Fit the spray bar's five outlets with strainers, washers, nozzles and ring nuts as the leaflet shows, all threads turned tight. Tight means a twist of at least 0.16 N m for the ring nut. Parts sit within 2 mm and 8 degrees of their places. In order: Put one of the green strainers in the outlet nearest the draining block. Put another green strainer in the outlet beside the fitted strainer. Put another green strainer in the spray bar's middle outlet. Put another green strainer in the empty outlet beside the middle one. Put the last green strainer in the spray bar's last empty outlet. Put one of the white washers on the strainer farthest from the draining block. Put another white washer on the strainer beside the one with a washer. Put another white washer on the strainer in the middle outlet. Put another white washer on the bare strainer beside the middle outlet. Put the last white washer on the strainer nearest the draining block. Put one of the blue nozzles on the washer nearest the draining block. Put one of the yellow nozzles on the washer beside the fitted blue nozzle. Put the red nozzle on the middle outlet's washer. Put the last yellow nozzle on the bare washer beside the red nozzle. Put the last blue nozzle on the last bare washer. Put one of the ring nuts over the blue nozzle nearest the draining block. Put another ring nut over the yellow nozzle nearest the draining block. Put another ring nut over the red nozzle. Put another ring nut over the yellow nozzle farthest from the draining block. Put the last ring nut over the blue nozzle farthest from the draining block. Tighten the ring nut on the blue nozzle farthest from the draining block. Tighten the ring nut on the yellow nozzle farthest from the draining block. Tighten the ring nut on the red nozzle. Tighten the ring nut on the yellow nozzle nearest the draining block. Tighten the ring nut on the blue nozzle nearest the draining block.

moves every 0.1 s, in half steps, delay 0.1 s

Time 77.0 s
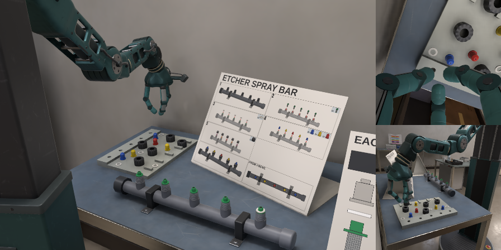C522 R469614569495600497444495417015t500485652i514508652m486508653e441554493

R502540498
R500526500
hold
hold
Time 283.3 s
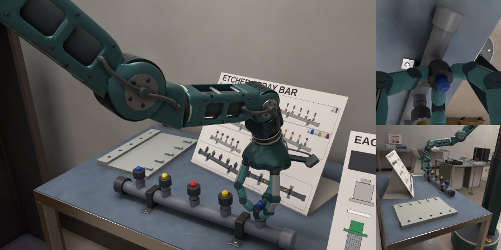C522 R531621420482597483434476429024t500479652i522513653m487508651e477540383

Rt500515493i477484486m514492492
R508498492497504497500t500506497i490493495m506497497
R508498492497506497500t500499500i500500501m499500500
R507500494498506498500t500499500i501501500
R507498494t500499500i502501500m499500500
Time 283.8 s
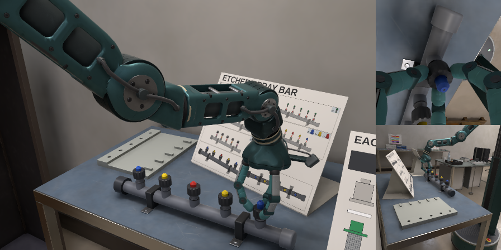C522 R531621420483597483432476431027t500477652i522513653m485509651e476541383

R505490495500504498500t500499499i502501499m500500499
R505476497500502498500t500497499i504502499m497502499
R502464500500486498500t500496500i503502500m492504500
R498460502500468500500i501501500m492505501
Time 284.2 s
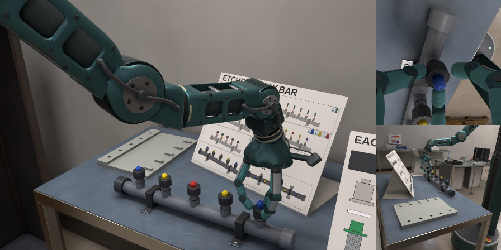C522 R532619419482597483430476433033t500474652i524514653m483510651e476541383

R493470506500440500500t500498501m494503501
R492480508500414500500
R488490509500398502500
R488492509500390502500
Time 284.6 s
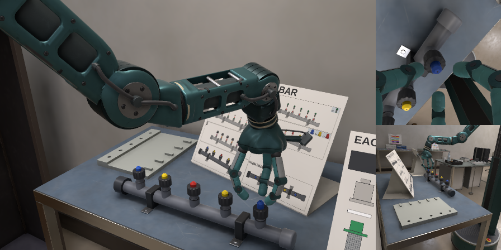C522 R531612419492597477464476410042t500470653i526515653m475514652e474543382

R488492509500386502500
R488492509500384502500
R487492507500384500500
R487494507500384502500
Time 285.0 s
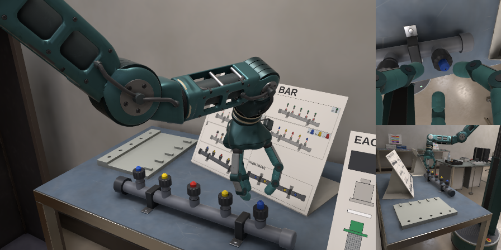C522 R529610421511597478543475413042t500470653i526515653m475514652e475542383

R487496507499384504500
R487496507497386507500
R489496507497390515500
R492496508495392522500
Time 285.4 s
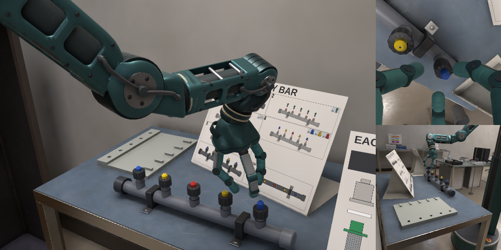C522 R526609423522597493594476477042t500470653i526515653m475514652e476540386

R492496508495392522500
R489496507502388520500
R489496507509388514500
R489496507512386510500
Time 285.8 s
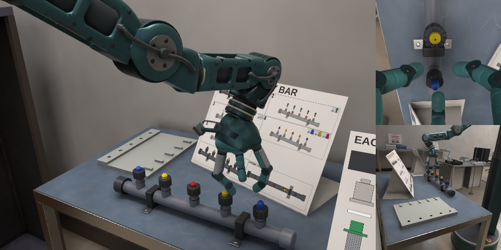C522 R524609424509600505583490554042t500471653i526515653m475514652e484528394

R487500505515396501500
R489500505517408492500
R488502503517416486500
R491500504514406491500
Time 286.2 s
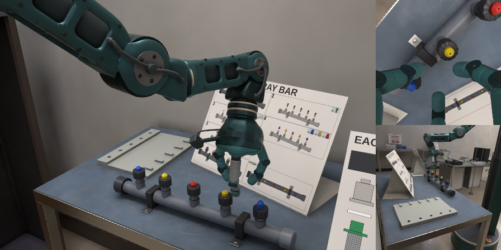C522 R522609426499599516530485594042t500471653i526515653m475514652e476536392

R489502507509392496500
R490502510503386497500
R490504508502384498500
R490504508502384500500
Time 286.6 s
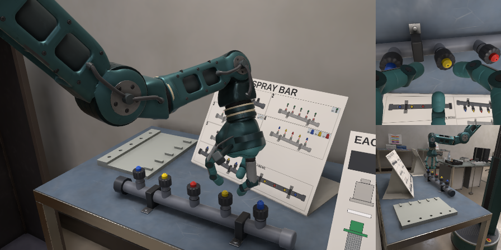C522 R520609427489597522459476588042t500471653i526515653m475514652e468544387

R490506508500384500500
R490506510500384500500
R488508509500388500500
R489512507502396500500
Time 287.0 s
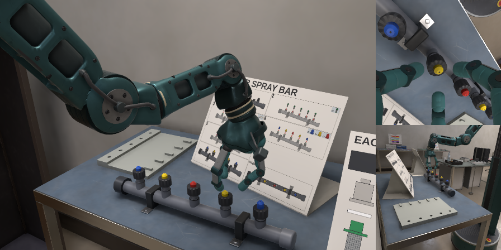C522 R517610429476597503404475515042t500471653i526515653m475514652e465546386

R491518506502410500500
R495530503500438500500
R497540503500466500500
R498534500502486500500
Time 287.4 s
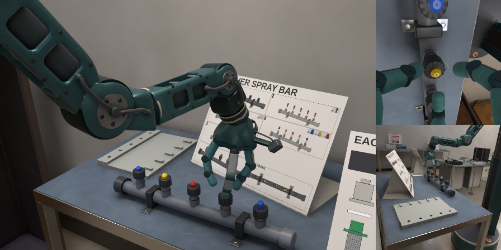C522 R515614430479597488415475454042t500471653i526515653m475514652e464548385

R500524500
R500512498
hold
hold
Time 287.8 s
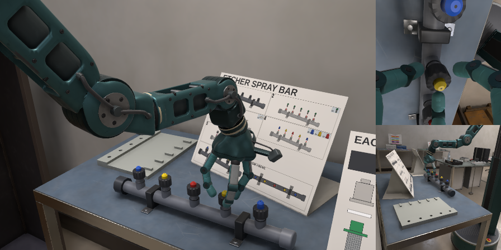C522 R515619431479597487418476448042t500471653i526515653m475514652e464547385

hold
R500502500500502500500t500504500i497498500m502499501
R502502500500512500500t500506500i495497500m504498501
R502500498498552500500t500506500i495497500m504498500
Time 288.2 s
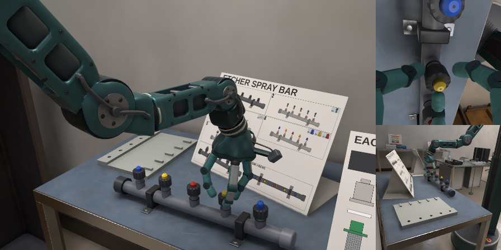C522 R515620430479597488417476450039t500473653i524514653m476514653e464548385

R499500496498594500500t500506500i495497500m505497500
R499500496500614500500t500501500i495497500m505497500
R497500497500618500500t500500499i495497500m505497500
R497500495500620500500t500503498i498499499m501499499
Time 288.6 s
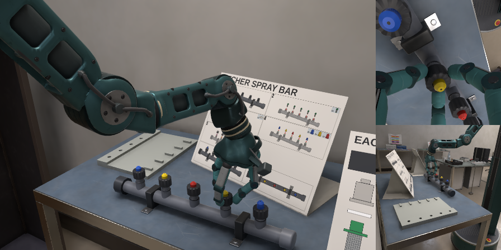C522 R515620430475597501403475503030t500476654i520511653m480511653e464547386

R497500497498620498500t500512496i491495495m510494495
R498500498498620500500t500519493i483490490m519489489
R496500499500620500500t500523490i477487486m526484484
R496500501500618500500
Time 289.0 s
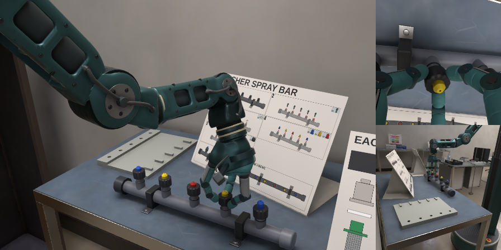C522 R514620430488597521451475584026t500477653i517510652m481511653e466545388

R496498501500618500500t500521490m526484484
R496498501500620502500
R498498502500620502500m526484484
R498498502500618502500
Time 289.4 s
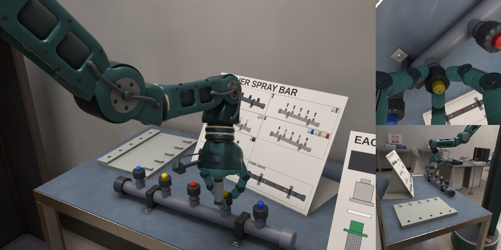C522 R514620430509597523534475591026t500478653i516509652m480511653e468543389

R498498500500618500500
R498498502500620500500
R498498502502620500500
R498498502502620500500
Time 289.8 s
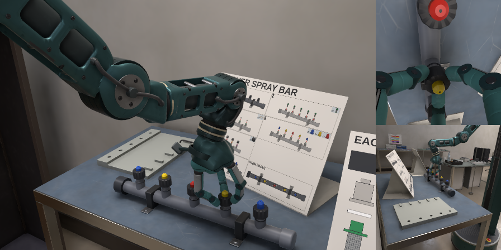C522 R514620431523597507592476531026t500478652i516509652m480511653e470542390

R498498500502620500500i479489487m525484484
R500500500502620500500i478489487m525484484
R500500500502620498500i478488487m526483483
R500498500500620498500i478489487m526483483
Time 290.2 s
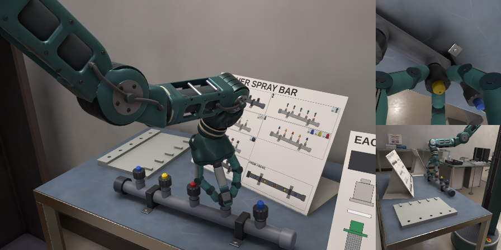C522 R515620431520597487582476448026t500478652i517510652m481511653e469544388

R500498500500620498500i478489486m526483483
R500500500502620498500i477488486m525483483
R500500500502620498500i477488486m525483483
R500498498500620498500i477488486m525483483
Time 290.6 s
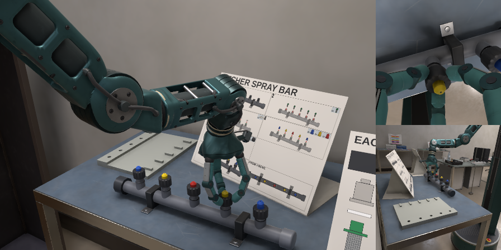C522 R515620431505597476522476406026t500478652i517510652m481511653e467546386

R500500498500612498500i477489486m525483483
R498500500499570496500i477489486m525483483
R498498500499526496500i477489486m525483483
Ri477489486m525483483
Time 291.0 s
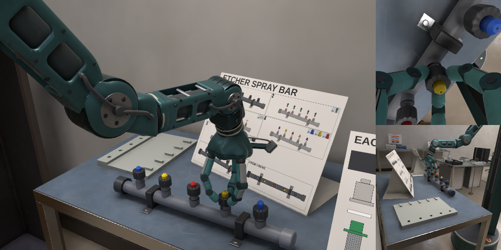C522 R515620430487597480451476416026t500478653i517510652m481511653e465547385

Ri477489486m525483483
Rt500516493i482491490m519487488
Rt500505498i494497497m507495497
R497498503498488500500t500499500i501500500m499500500
R497498503498446500500t500499500
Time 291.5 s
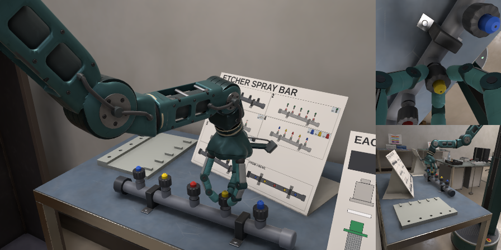C522 R515620430488597480451476416028t500477653i518510652m481511653e464547385

R496500501500404500500t500499500i501500500m498501500
R496500501500384500500t500498500i500500499m497502500
R496500501500380500500t500495499i504503499m495503500
R498498500502380500500i505503499
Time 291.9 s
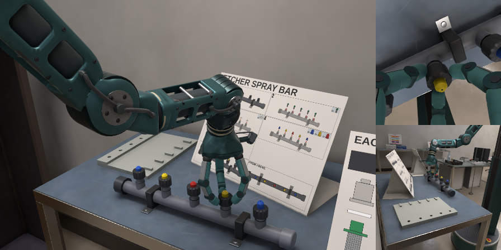C522 R514620430504597475517475405034t500474653i521512653m479512653e466547385

R500500498502380500500t500498500i505503499m497502500
R500500498500382500500i502501500
R500500498498380500500
R500500498498380502500
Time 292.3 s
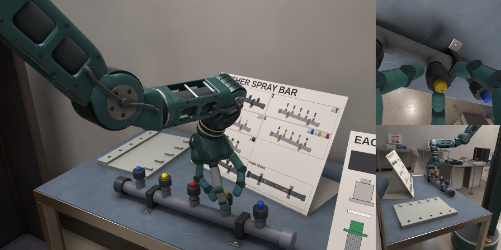C522 R514620430522597488585475453042t500471653i526515652m475514653e468545386

R499500496500382502500
R501498496500382500500
R501500496498380500500
R500500498498382500500
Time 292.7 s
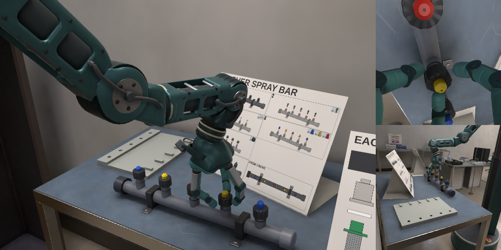C522 R514620430523597510590475537042t500471653i526515652m475514653e469543388

R500500500500382500500
R502500500500380500500
R502500500498380500500
R502500500498380500500
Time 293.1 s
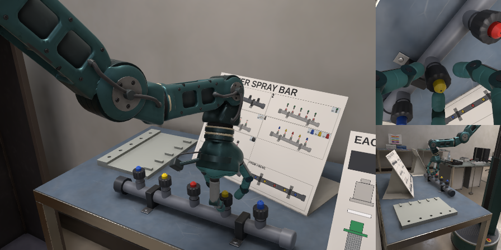C522 R515620430507597524528475593042t500471653i526515652m475515653e469543389

R502500502500382500500
R502500502500382500500
R502500502500380500500
R502498502500380500500
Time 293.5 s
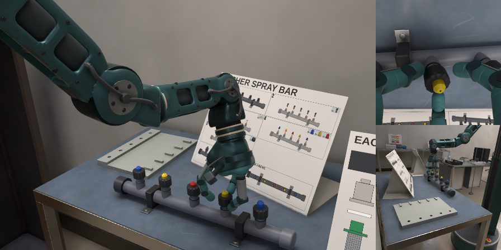C522 R515620430486597520446475580042t500471653i526515652m475515653e467544389

R500500502500382500500
R500500502502382500500
R500500502502380500500
R500500502502382498500
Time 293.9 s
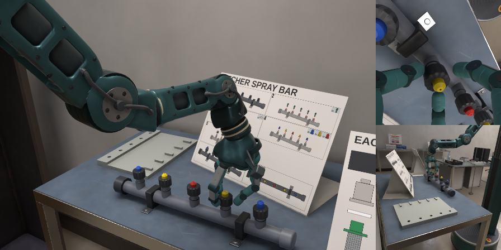C522 R515620431475597502404475508042t500471653i526515652m475515653e465546387

R500500502502390498500
R502500502500430500500
R502500500500474500500
hold
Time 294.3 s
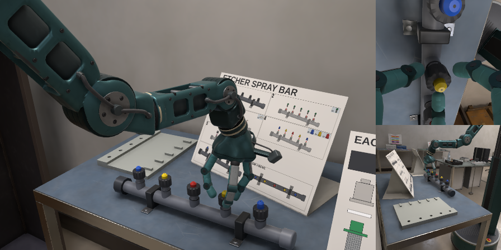C522 R515620431480597487418476449042t500471653i526515652m475515653e464547386

hold
R500500500500502500500t500503500i498499500m503498500
R500500498500512500500t500505500i496498500m505497500
R500500498500552500500t500505500
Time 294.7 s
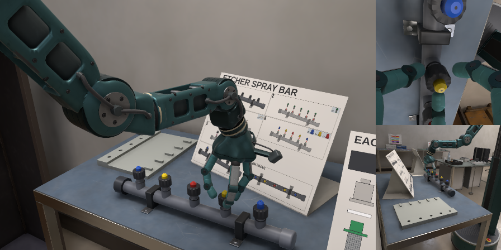C522 R515620430480597487417476449039t500473653i525514652m476514653e464547385

R499500496500596500500t500505500i496498500m505497500
R499500496500616500500t500500499i496498501m505497500
R499500494500618500500t500500499i496498500m505497499
R497500495498620500500i496497500m501500499
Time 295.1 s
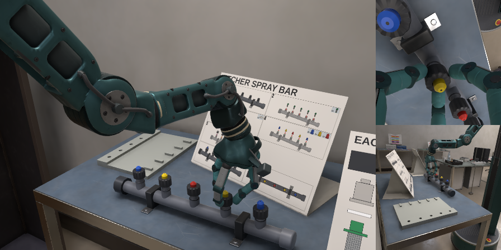C522 R515620430476597504404476514031t500475653i520512653m481511653e464547386

R497500497498620500500t500501500i495497500
R498500498498620500500i495497500
R498500498500620500500i495497500
R498500500500620500500t500508497i492495495m511494495
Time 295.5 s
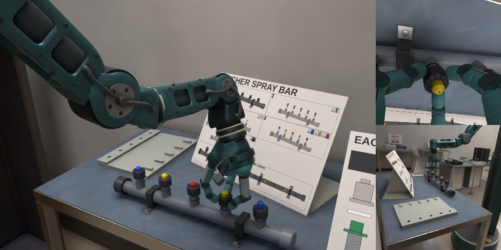C522 R514620430487597521451475583029t500474653i516510653m479512653e466545388

R498500500500618500500t500515494i483490489m520488490
R498500500498618500500t500520491i476486484m527484484
R500498500500620500500
R500498500500620502500t500517492i477487485
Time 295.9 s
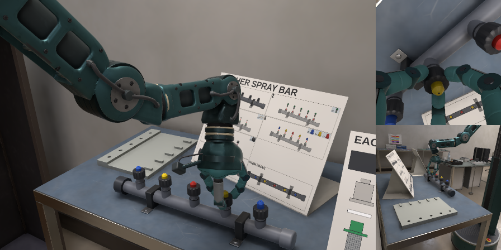C522 R514620431509597522533476591025t500477652i515509652m480512653e468543390

R500498500502620502500
R500498498502620502500
R500498498502620500500
R500498498500622500500
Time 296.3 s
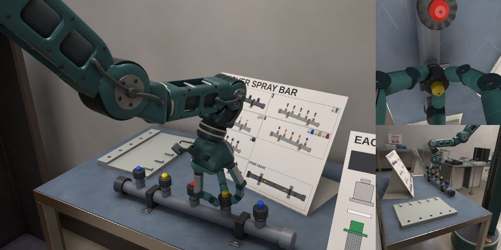C522 R514620431522597510587475542025t500477652i515509652m480511653e469542390

R500498498502622500500
R498498498502620500500
R498498498502622500500i477488485
R498500498502620500500i476488485
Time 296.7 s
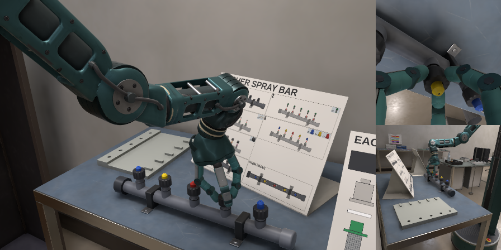C522 R515620431521597486582475449025t500477652i515509652m480511653e469543388

R498498498502620500500i476488485
R496498499502622498500i476488485
R496500499502622498500i476488485
R496500499502620498500i476489485
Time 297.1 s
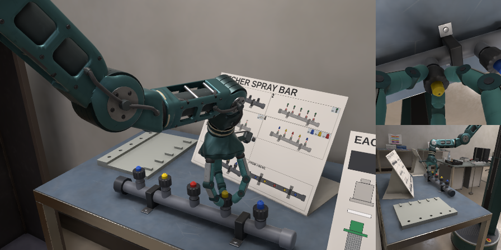C522 R515620430502597475511475404025t500477652i515509652m480511653e467545386

R496498501502612498500i476489485
R497498503502570498500i476489485
R495498505502526498500i476489485
Ri476489485
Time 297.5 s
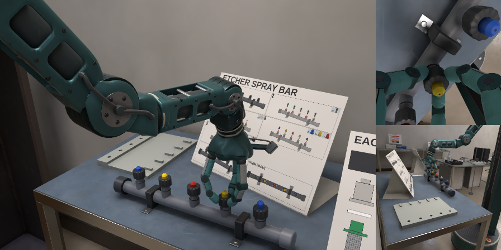C522 R515621430488597479451475416025t500477652i515509652m480511653e465547385

Ri476489485
Rt500513494i481491489m520488489
R495498505500498500500t500505498i493497497m507496497
R495498505500488500500t500499500i501500500m499500500
R493498506500446502500t500499500
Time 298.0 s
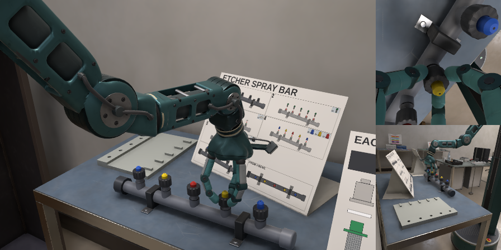C522 R515620430488597478452475416027t500476652i516509653m480512653e465547385

R493498506500404502500t500499500i501500500m499501500
R495500503502384500500t500498500i500500499m497501500
R497500503502380500500t500496500i503502499m495503500
R498500502502380502500t500495500i506504498
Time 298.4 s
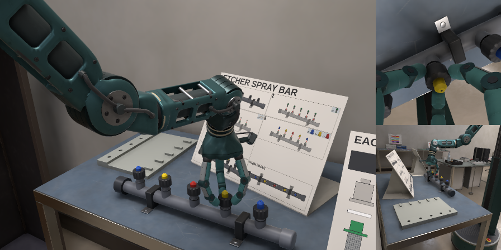C522 R514620430505597475517475405034t500473652i520512654m478513653e466547385

R498498502500382502500t500498500i506504498
R500500498500382502500t500501500i504502500
R500500498500380502500
R499500496500380500500i499500501
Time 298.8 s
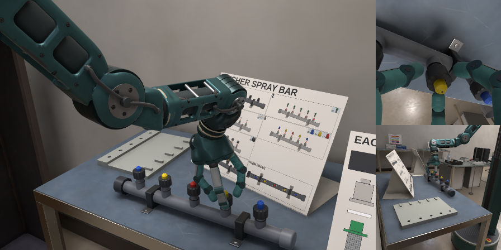C522 R514620430521597488585475453042t500471652i526515652m475515653e468545387

R499498496500380500500
R500498498498382500500
R500500498498382500500
R500500498498380502500
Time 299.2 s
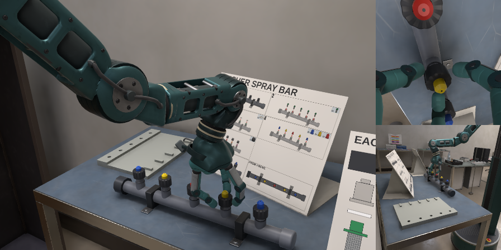C522 R514620430524597507593475526042t500471652i525515653m475515653e469543389

R500500500500380502500
R502500500500380500500
R502500500500382500500
R502500500500382500500
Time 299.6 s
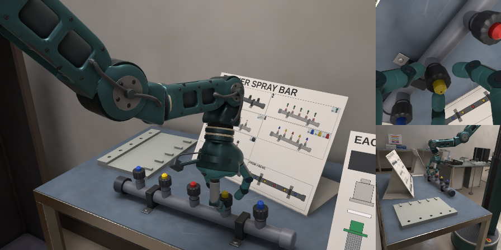C522 R515620430507597524528475593041t500471652i525514653m475515653e469543390

R502500500500380498500
R502500500500380498500
R502500502500380500500
R502500502500380500500
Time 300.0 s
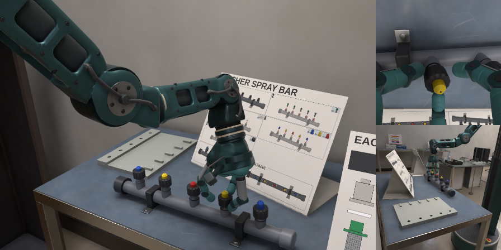C522 R515620430486597521446475580041t500471652i525514653m475515653e467544389

R502500502500380498500
R501500504500382498500
R501500504500382500500
R500500502500380500500
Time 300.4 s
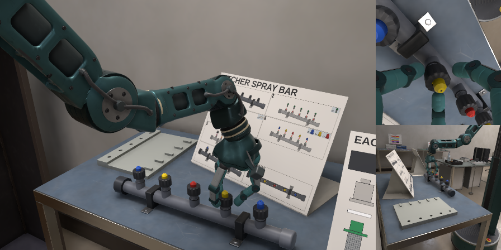C522 R515620431476597502403476508041t500471652i525514653m475515653e465546387

R500500502502388500500
R500500500502430500500
hold
hold
